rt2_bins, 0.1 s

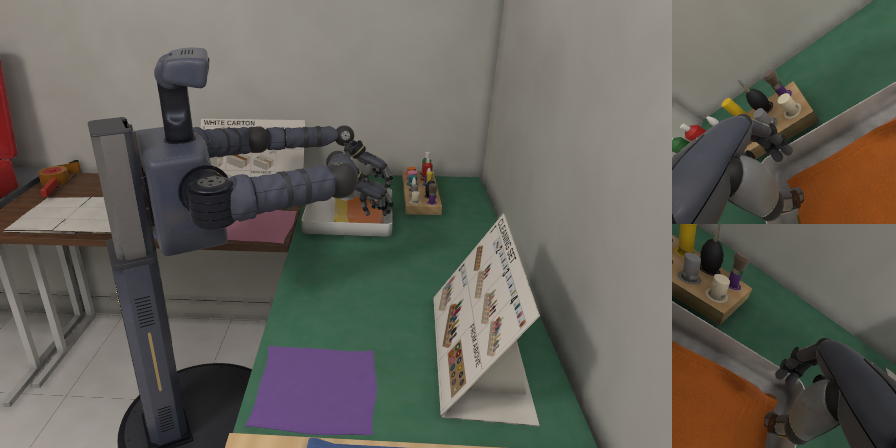R 652 33 73, 14 4 -99, 86 -50 10, 40, tips 15 20 125, 23 74 126, 6 74 125, -10 40 66, -22 39 59. L 754 205 75, 3 -14 -99, -86 49 -10, 40, tips 15 -20 125, 24 -74 126, 6 -74 126, -10 -40 66, -22 -39 60. Base. Camera -164 -1378 842, 38 81 -45, 90 -43 -1

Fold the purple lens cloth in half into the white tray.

0 124 121 133 128 128 131 94 128 128 128 128 128 128 128 128 128 128 128 128 128 128 128 122 123 133 129 130 131 94 128 128 128 128 128 128 128 128 127 128 128 128 128 128 128 128 128 128
